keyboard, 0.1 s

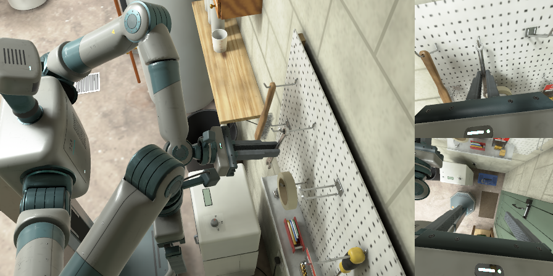R -105 776 291, 0 100 0, 17 0 -99, 128. L 129 903 571, 96 23 15, 16 0 -99, 13. Camera 1308, -4 83 56, 100 5 0

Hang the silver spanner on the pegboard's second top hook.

L> d6 f2 w1 i1 l3 x13
